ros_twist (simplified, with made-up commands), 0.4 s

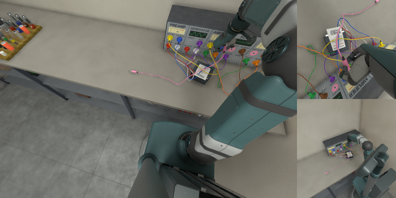R 592 -85 1073, 37 -61 -70, 3 76 -65, 2, tips 19 34 106, 19 58 107, 7 45 63. Base. Camera -2 189 1520, 40 11 -91, 26 -96 0

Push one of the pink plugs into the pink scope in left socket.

twist: {linear: {x: 0.058, y: -0.199, z: -0.088}, angular: {x: -0.09, y: 0.06, z: -0.04}}
gripper: {position: 0.000}
thumb: {thumb_x: 0.000, thumb_y: 0.000, thumb_z: 0.000}
index: {index_x: 0.000, index_y: 0.000, index_z: 0.000}
middle: {middle_x: 0.000, middle_y: 0.000, middle_z: 0.000}
cmd_vel: {linear: {x: 0.000, y: 0.000}, angular: {z: 0.000}}
